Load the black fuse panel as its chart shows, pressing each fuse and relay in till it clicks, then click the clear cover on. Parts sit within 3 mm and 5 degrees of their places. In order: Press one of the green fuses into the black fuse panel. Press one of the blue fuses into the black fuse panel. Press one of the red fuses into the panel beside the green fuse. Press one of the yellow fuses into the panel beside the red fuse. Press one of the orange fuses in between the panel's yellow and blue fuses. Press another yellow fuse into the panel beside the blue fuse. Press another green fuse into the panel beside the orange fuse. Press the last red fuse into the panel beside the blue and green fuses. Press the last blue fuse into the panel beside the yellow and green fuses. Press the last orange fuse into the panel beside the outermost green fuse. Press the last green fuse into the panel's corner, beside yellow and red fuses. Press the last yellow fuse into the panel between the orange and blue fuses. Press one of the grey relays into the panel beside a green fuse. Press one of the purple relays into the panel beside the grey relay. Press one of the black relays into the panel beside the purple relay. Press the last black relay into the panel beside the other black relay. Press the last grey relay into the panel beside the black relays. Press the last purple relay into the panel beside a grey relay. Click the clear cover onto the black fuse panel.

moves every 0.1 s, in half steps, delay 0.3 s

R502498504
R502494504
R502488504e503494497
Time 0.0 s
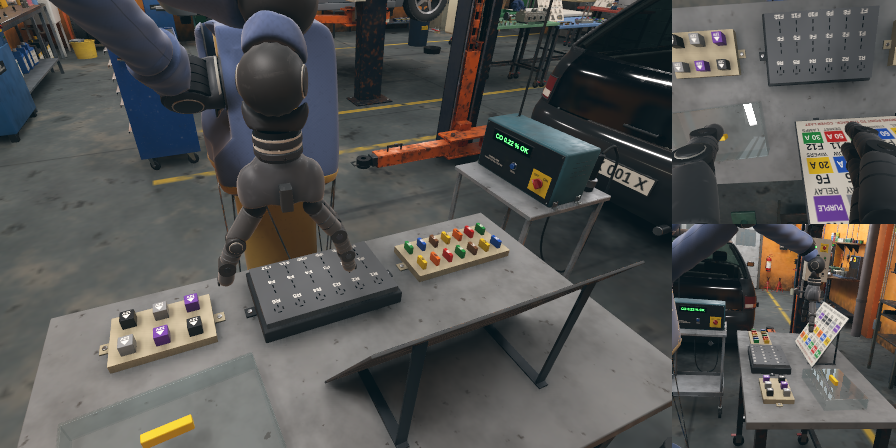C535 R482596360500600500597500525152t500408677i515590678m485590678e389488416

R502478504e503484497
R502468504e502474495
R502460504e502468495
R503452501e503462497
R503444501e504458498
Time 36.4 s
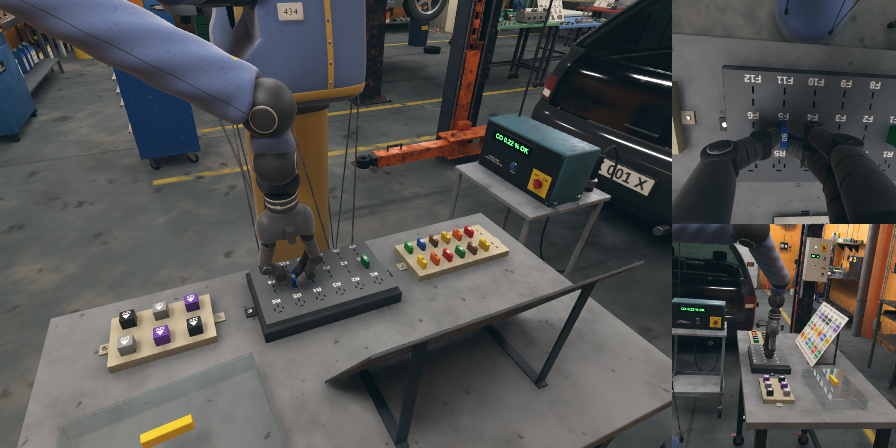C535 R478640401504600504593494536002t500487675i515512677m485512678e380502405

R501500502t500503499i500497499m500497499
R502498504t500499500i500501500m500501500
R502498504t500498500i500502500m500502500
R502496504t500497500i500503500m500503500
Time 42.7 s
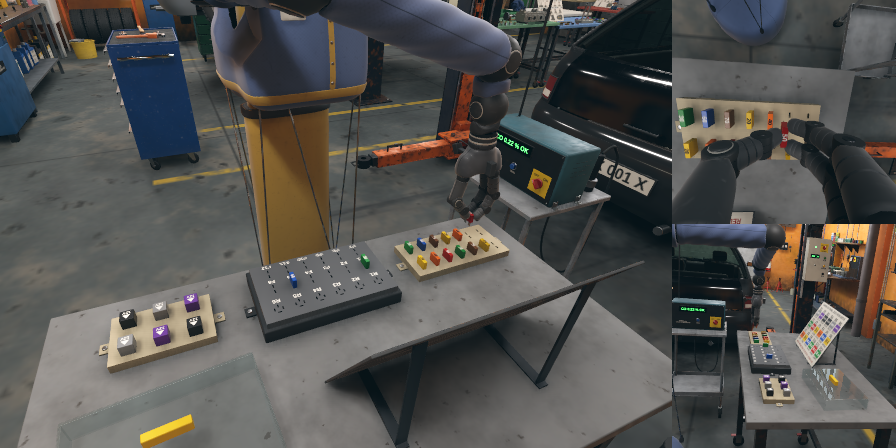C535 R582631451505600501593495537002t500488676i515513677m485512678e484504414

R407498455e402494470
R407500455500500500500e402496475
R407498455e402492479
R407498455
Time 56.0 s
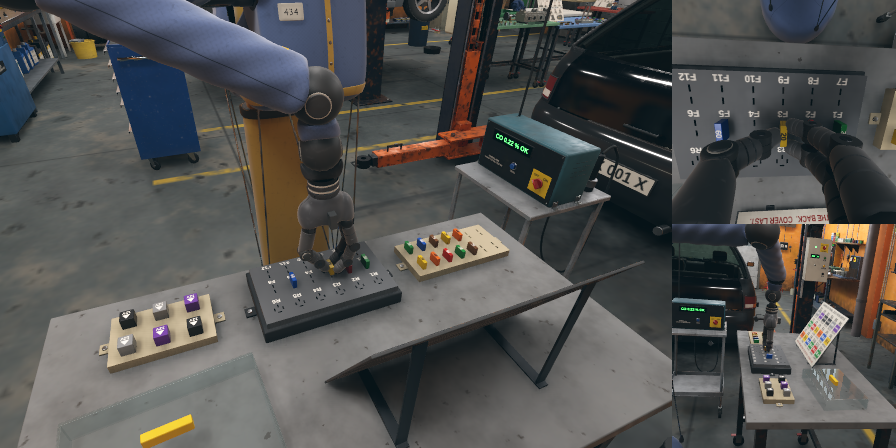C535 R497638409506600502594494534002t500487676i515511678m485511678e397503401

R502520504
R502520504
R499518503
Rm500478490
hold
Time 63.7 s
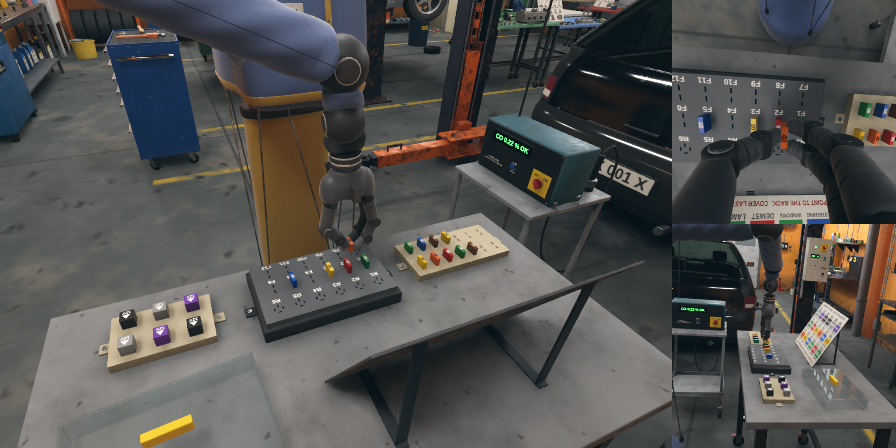C535 R505628414506600502593494537002t500487676i515512678m485512678e406497401

R455516479e451514509
R476524491e479518503
R493522499e497516499
R502516504e499512498
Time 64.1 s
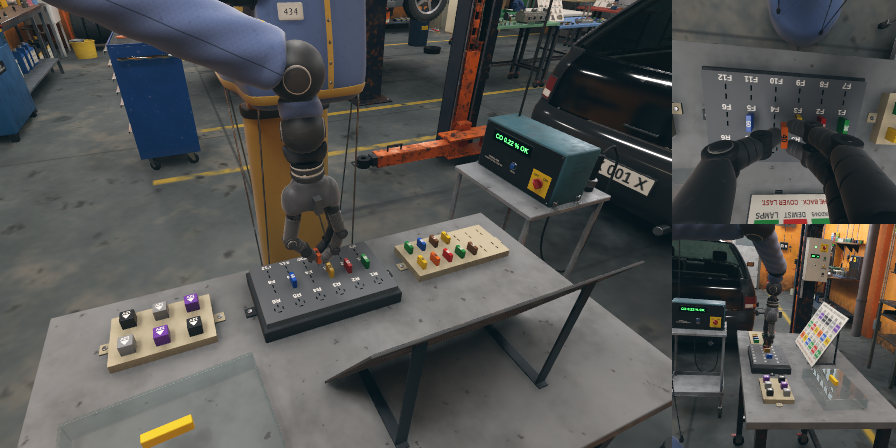C535 R489629406506600502593494537002t500487676i515512678m485512678e388497404

R503508503e497510499
R501500502e496504500
Re496502500
Rt500526486i500477489m500477489
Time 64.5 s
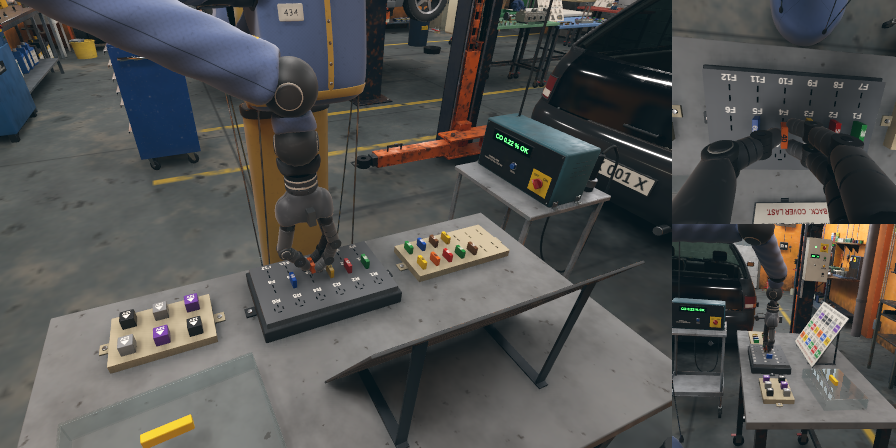C535 R487634405506600502593494537002t500487676i515512678m485512678e386500404

hold
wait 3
R502504504500504500500
R502512504500508500500
R500512504500508500500
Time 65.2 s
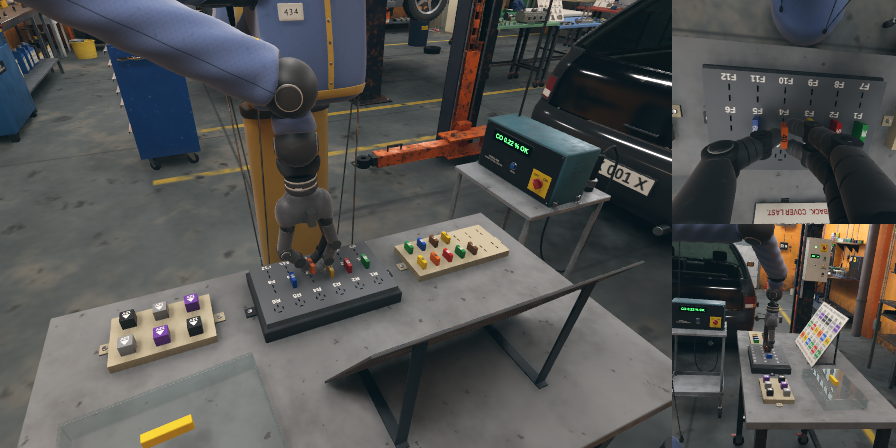C535 R487634405506600502593494537002t500487676i515511678m485512678e386500404

R502508504
R502508504
R502510504
R501506502
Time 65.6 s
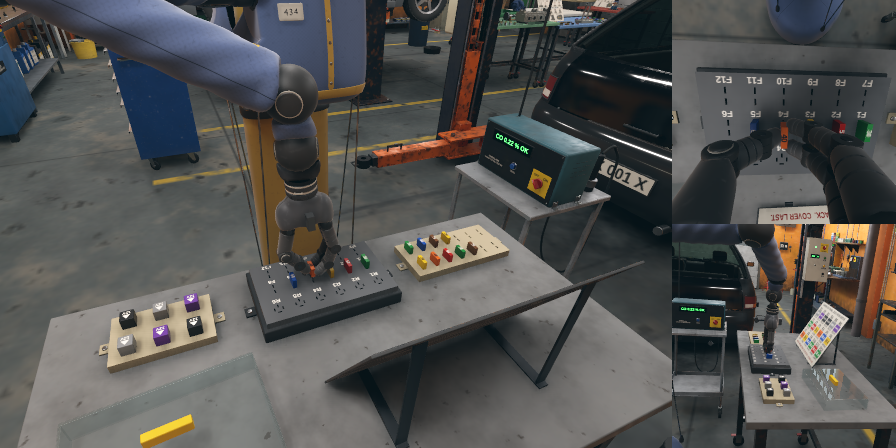C535 R487637405506600502594494533002t500487676i515511678m485512678e386502404

hold
hold
R500508504
R500514504
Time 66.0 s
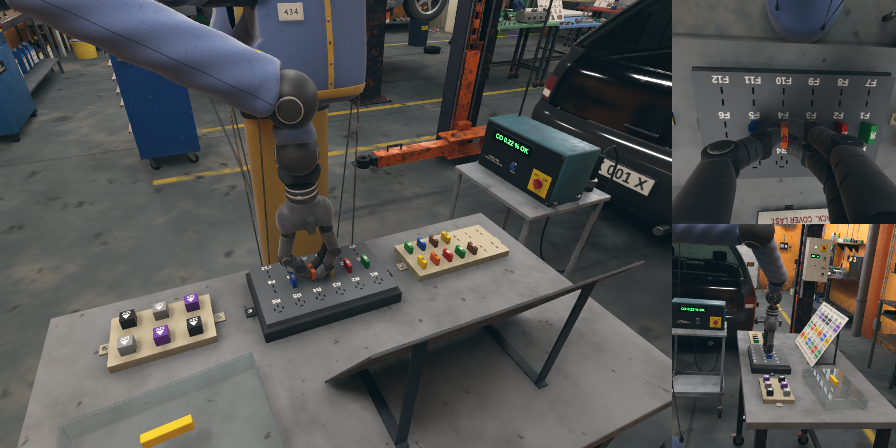C535 R487638405506600502594494533002t500487676i515511678m485512678e387503403

R499518503
R499518503
R500516504
hold
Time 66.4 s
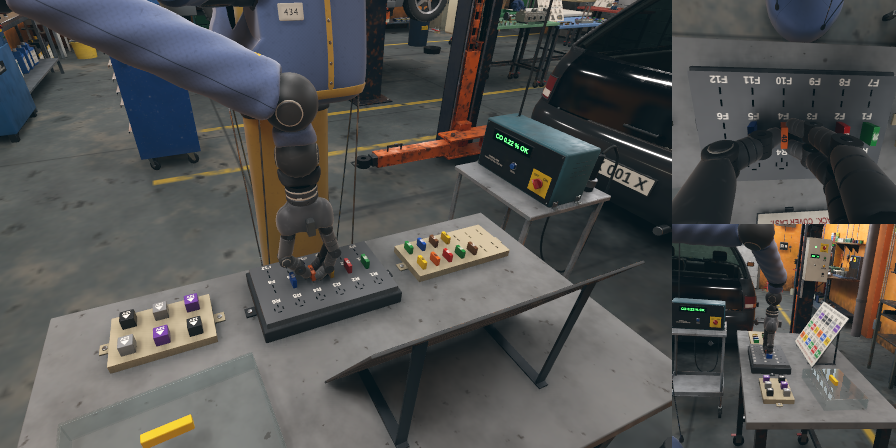C535 R487640405506600502594494533002t500487676i515511677m485512678e387504403

hold
R499504503t500513494i500488495m500488495
R499500503t500499500i500499500m500499500
R500498504t500499500i500501500m500501500e500494500
R500498504t500498500i500503500m500502500e500494500
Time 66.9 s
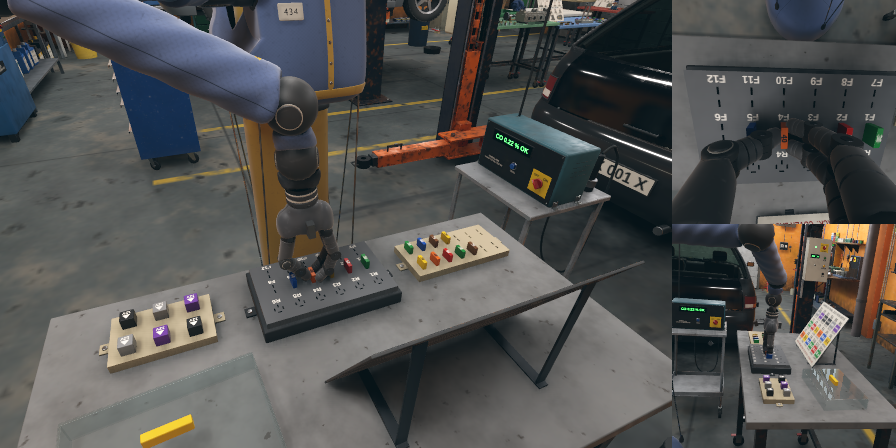C535 R487641405506600502594494533002t500487676i515511677m485512678e387505403

R500496504t500497500i500503500m500503500e498500501
R500492504t500496500i500505500m500504500
R501480502t500496500m500504500
R503468503t500499500i500501500m500501500
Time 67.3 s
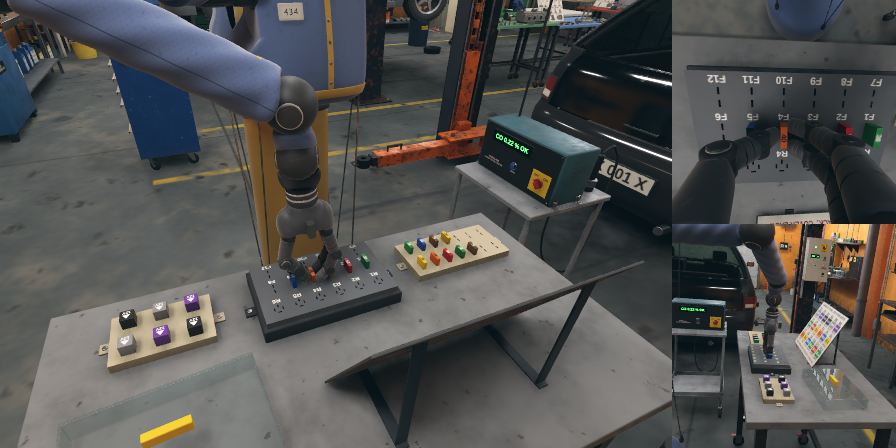C535 R487641405506600502594494533007t500484676i515513678m485514678e387504403

R518458509
R536454521
R566468533500498500500e560484488
R590484547e594494483
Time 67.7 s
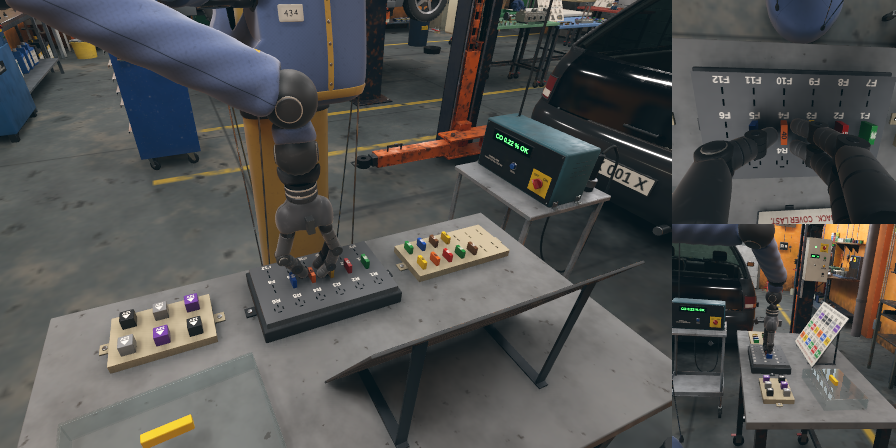C535 R487637405506600502594494533015t500480676i515518678m485518678e387502404

R603494552501498502500e602504482
R602498554e602512486
R602496554e601510491
R600498555e606510495
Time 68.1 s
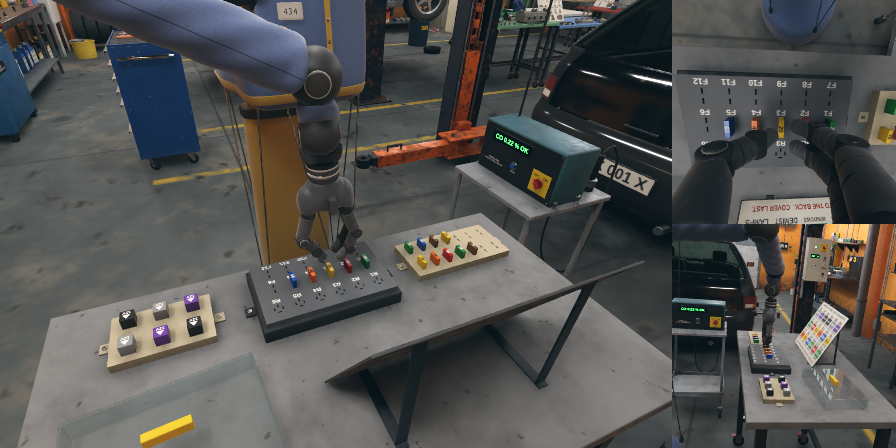C535 R500631412506600502594494534013t500481676i515517678m485517678e399498401

R599496551499498498500e604510501
R601496552e601512504
R599500553500498500500e603514508
R602498554e604514511
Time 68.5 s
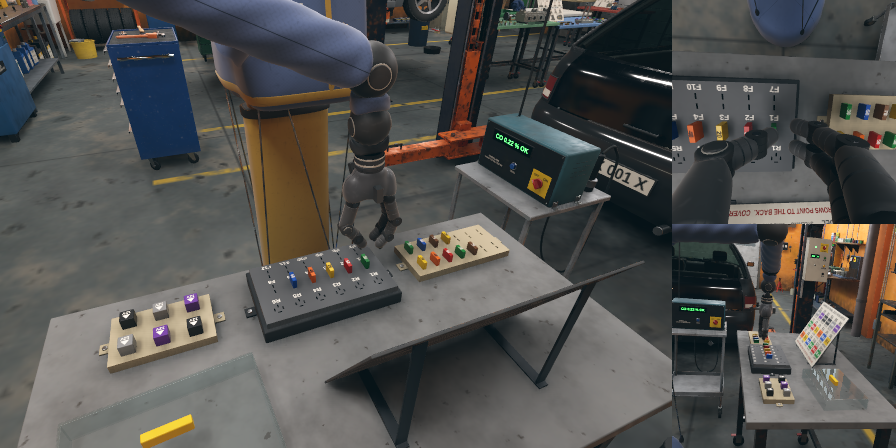C535 R521631423505600502594495534013t500481676i515517678m485517678e422500400

R604498553e602512515
R601500552499498498500e597514519
R595500549e592514523
R587504546e583516523
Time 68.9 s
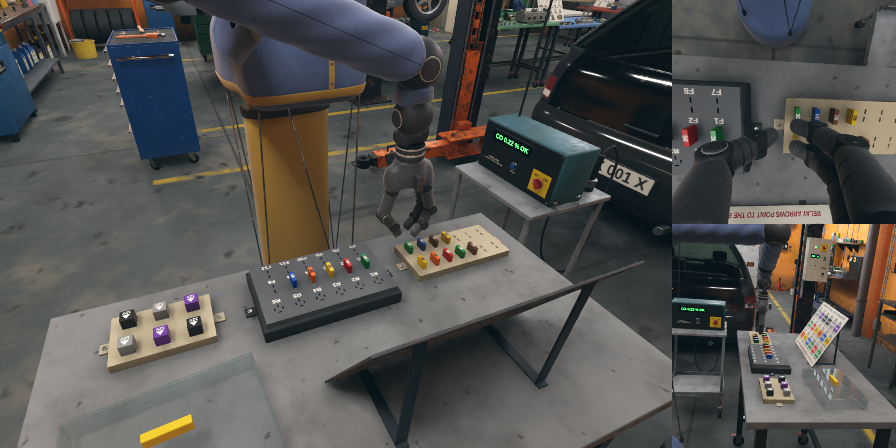C535 R542631433504600502593495536013t500481676i515517678m485517678e445501402

R568514537
R551522529
R528528518
R513524509
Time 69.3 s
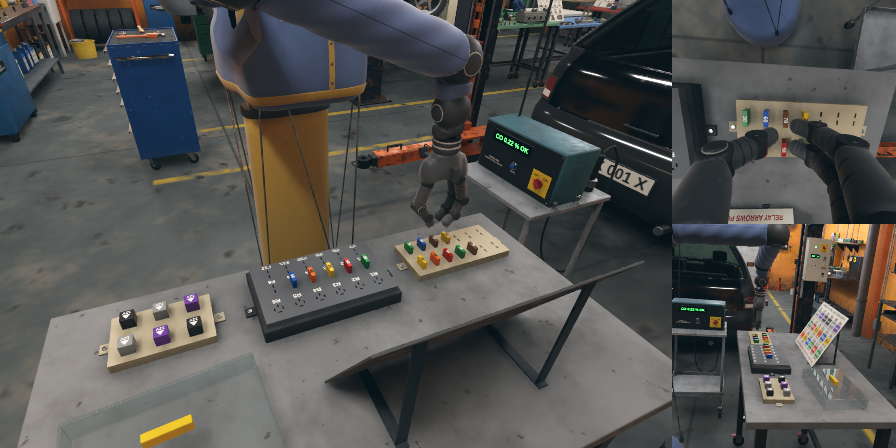C535 R562632443505600502593495537013t500481676i515517678m485517678e466503407

R504516505
R501510502
hold
hold
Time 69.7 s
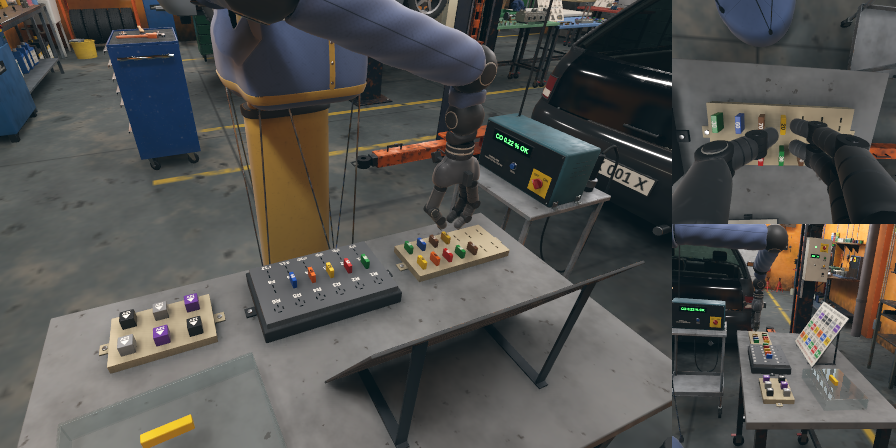C535 R570637447505600502593495537013t500481676i515517678m485517678e474508410

hold
hold
hold
R501508502
R503516501
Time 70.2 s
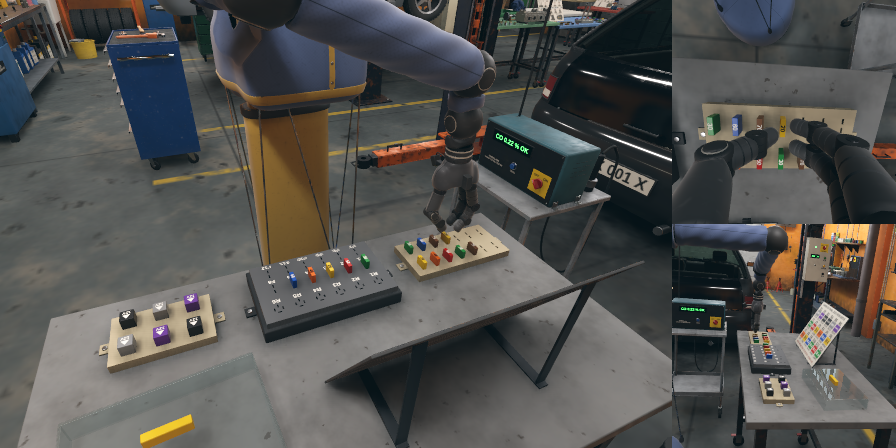C535 R570639447505600502593495537013t500481676i515517678m485517678e474510409

R502522504
R502524504500498500500
R500522504e507512501
R501516502t500503500i500497500m500496500
R501508502t500504500i500496500m500495500
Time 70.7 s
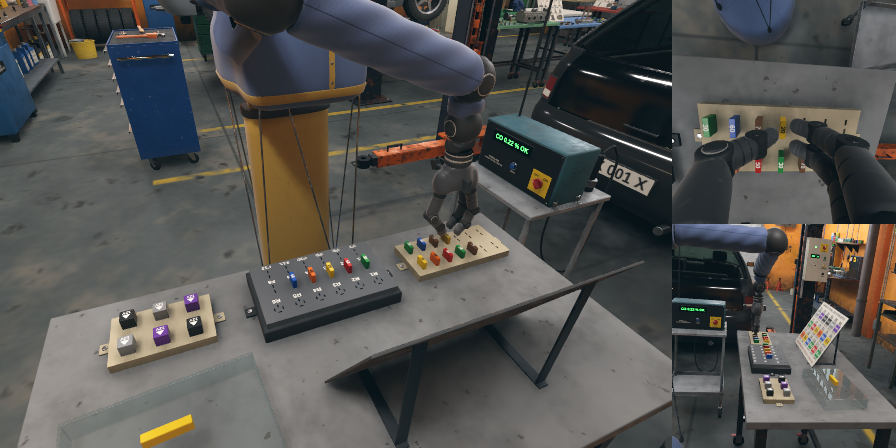C535 R570642447505600502593495537013t500481676i515517678m485517678e475512410

R501506502t500504500i500496500m500495500
Rt500504500i500496500m500495500
R501498502t500501500i500499500m500499500
Rt500510496i500492497m500492497
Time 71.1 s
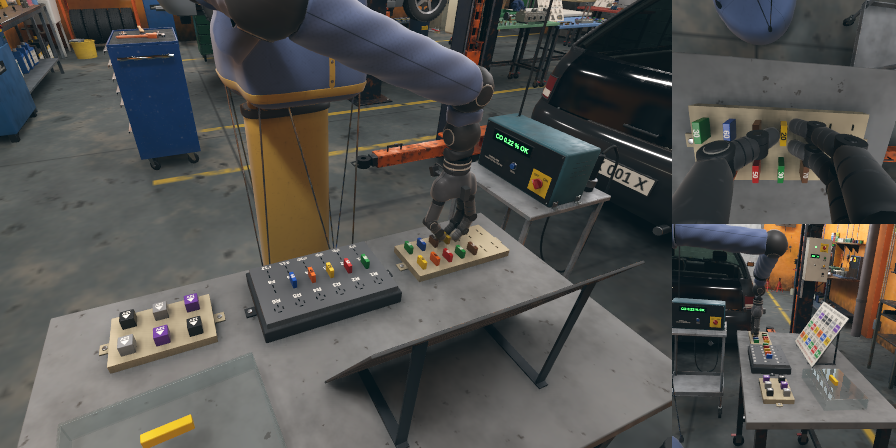C535 R570646447505600502593495537008t500484676i515515678m485515678e475514410

Rt500520489i500484492m500484492
Rt500527485i500478489m500478489
R501490502i500479490
R501478502t500526486
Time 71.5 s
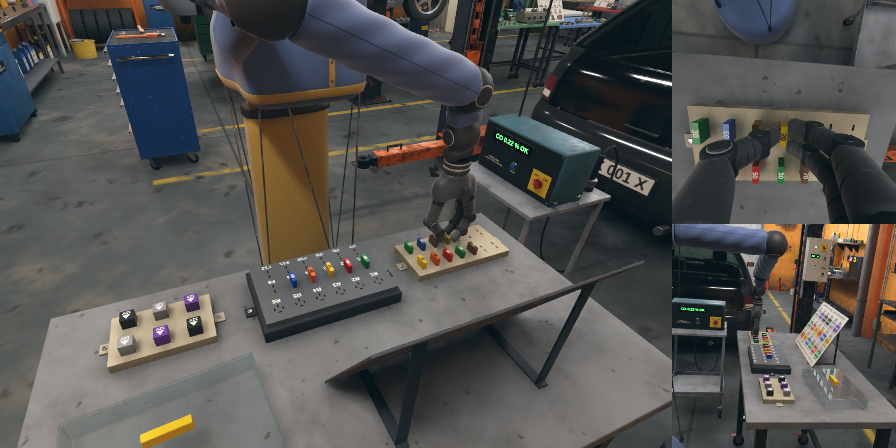C535 R570646447505600502593494537005t500485676i515513678m485513678e475514410

R501458502
R496442502
R474428492
R449428480e441448481
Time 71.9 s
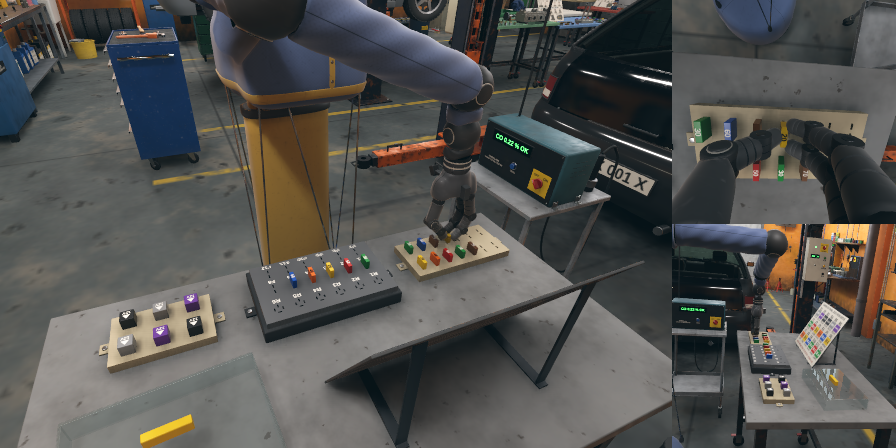C535 R570644447505600502593494537002t500487675i515512677m485512678e475513410

R427448466e424454478
R413472459
R405490456
R402496455
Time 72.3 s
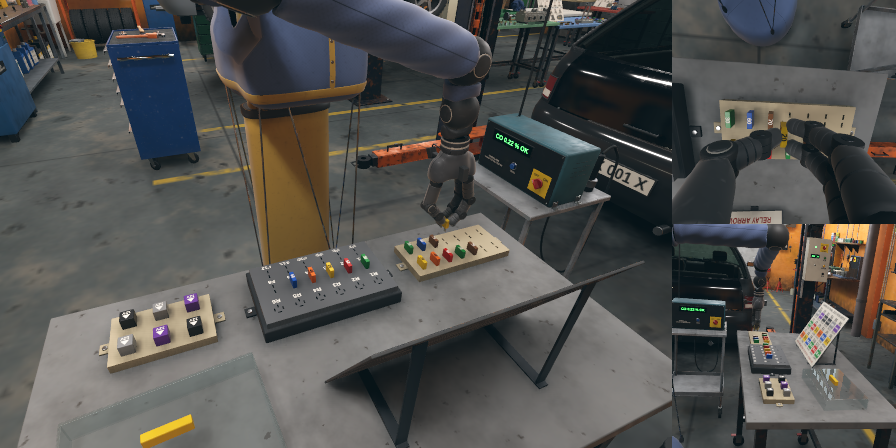C535 R565631445506600502593494537002t500487675i515512677m485512678e467504407

R405498456e402494484
R406498458e405490489
R406498458e402492492
R406500458e399498496
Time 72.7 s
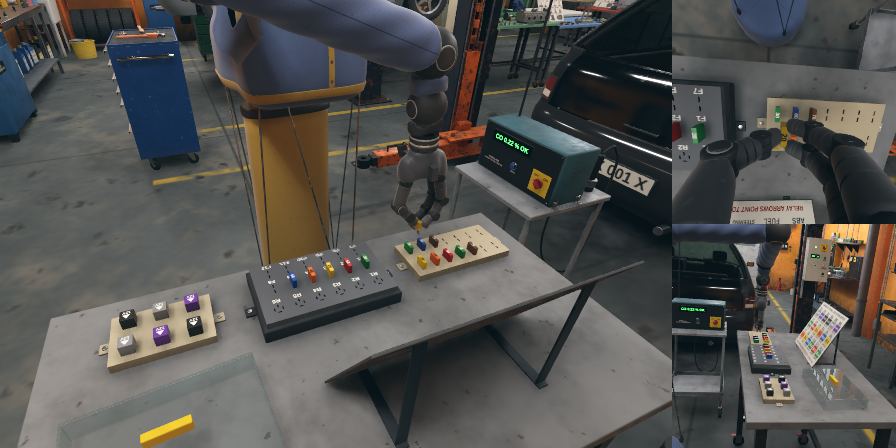C535 R545628435506600502593494537002t500487675i515512677m485512678e446500402

R405496456e396496499
R402496455e389498503
R405498456e398496508
R405500456e395498511
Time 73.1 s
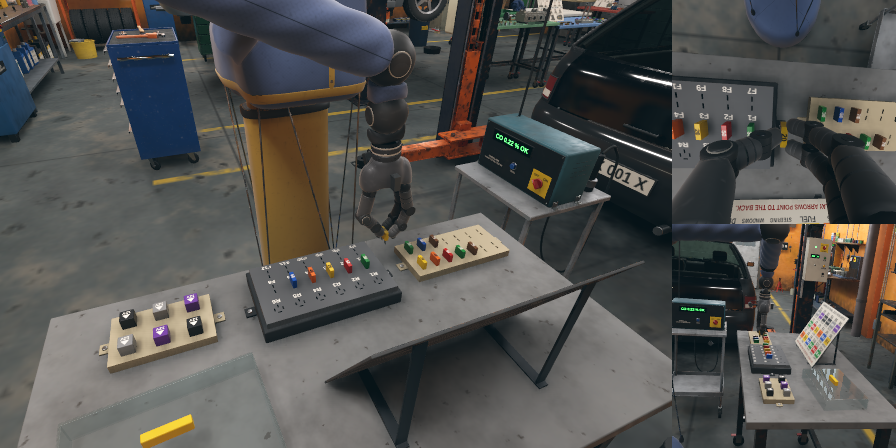C535 R525628425506600502593494537002t500487675i515512677m485512678e425498400

R406496458e399496516
R406496458e396500519
R405498456e398500523
R407498457e408500525
